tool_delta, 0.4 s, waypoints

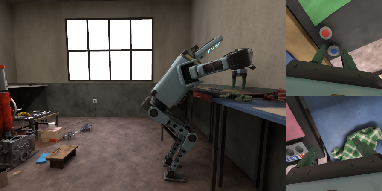R 695 52 1043, 0 100 0, -9 0 -100, 110. L 677 93 1970, 1 100 0, -68 1 -73, 49. Base. Camera 921, 0 11 99, 100 0 0

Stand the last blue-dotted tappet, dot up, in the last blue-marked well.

R500500500 L500500502500500500496 B499501500
